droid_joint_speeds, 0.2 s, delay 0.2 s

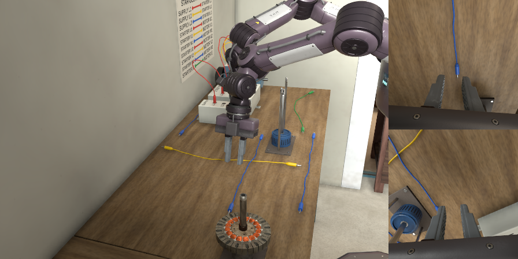R joints 118 33 -127 84 -77 25 -92, 543 -258 132, -6 -7 -100, 73 -68 1, 22. L joints 118 0 -135 71 -66 31 -141, 599 90 131, 11 20 -97, -89 45 -1, 27. Torso joints 691. Base. Camera 683 1016 667, 2 -90 -43, -100 0 -5

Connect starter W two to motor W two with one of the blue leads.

[-0.17, -0.59, -0.44, 0.15, 0.00, 0.06, 0.04, 0.80, -0.22, 0.05, -0.06, 0.32, 0.03, -0.90, -0.15, 0.76, -0.005, 0.000, 0.000, 0.00]
